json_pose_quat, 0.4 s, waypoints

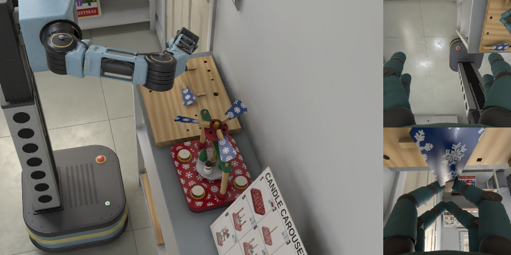R 469 58 107, 1 64 -76, -100 1 -1, 6, tips 19 -9 131, 19 13 131, -19 4 130, -19 -7 130. L 402 256 319, 0 0 -100, 0 -100 0, 112, tips 19 66 131, 19 -66 131, -19 -66 131, -19 66 131. Base. Camera 125 -1450 1475, 17 63 -76, 97 -22 4
{"right": {"position": [0.469, 0.058, 0.107], "rotation": [0.246, -0.662, 0.666, 0.240], "gripper": 0.006, "thumb": [0.019, -0.009, 0.131], "index": [0.019, 0.013, 0.131], "middle": [-0.019, 0.004, 0.130], "ring": [-0.019, -0.007, 0.130]}, "left": {"position": [0.402, 0.256, 0.319], "rotation": [0.001, 1.000, 0.001, -0.001], "gripper": 0.112, "thumb": [0.019, 0.066, 0.131], "index": [0.019, -0.066, 0.131], "middle": [-0.019, -0.066, 0.131], "ring": [-0.019, 0.066, 0.131]}, "base": [0.000, 0.000, 0.000]}

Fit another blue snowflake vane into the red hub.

{"right": {"position": [0.464, -0.094, 0.187], "rotation": [0.283, -0.548, 0.761, 0.202], "gripper": 0.000, "thumb": [0.019, 0.002, 0.126], "index": [0.019, -0.005, 0.123], "middle": [-0.019, -0.010, 0.122], "ring": [-0.019, 0.007, 0.123]}, "left": {"position": [0.402, 0.255, 0.320], "rotation": [0.000, 1.000, 0.001, 0.000]}}
